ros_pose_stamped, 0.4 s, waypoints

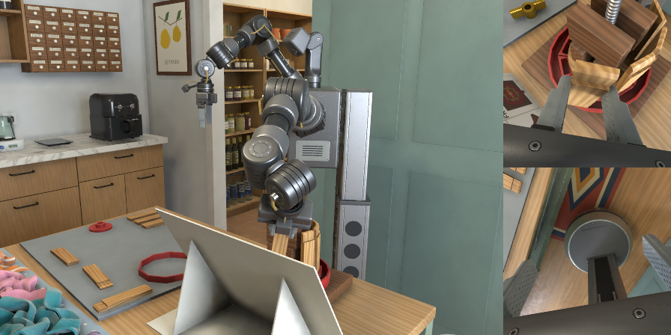R 453 -12 354, 0 0 -100, 0 -100 0, 110. L 114 730 202, 10 -69 -72, -99 -1 -13, 33. Base. Camera 73 1655 563, 12 -97 -22, -99 -12 0
right_pose: {position: {x: 0.4532, y: -0.0123, z: 0.3537}, orientation: {x: -1.000, y: -0.001, z: -0.002, w: 0.000}}
right_gripper: {position: 0.1100}
left_pose: {position: {x: 0.1137, y: 0.7304, z: 0.2019}, orientation: {x: 0.641, y: -0.669, z: 0.305, w: 0.218}}
left_gripper: {position: 0.0329}
base: {forward: 0.0000, left: 0.0000, turn_left: 0.000}

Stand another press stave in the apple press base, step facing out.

right_pose: {position: {x: 0.4531, y: -0.0127, z: 0.3538}, orientation: {x: -1.000, y: 0.000, z: -0.002, w: 0.000}}
left_pose: {position: {x: 0.0904, y: 0.7291, z: 0.1933}, orientation: {x: 0.682, y: -0.625, z: 0.284, w: 0.252}}
left_gripper: {position: 0.0000}
base: {forward: 0.0001, left: 0.0000, turn_left: 0.000}
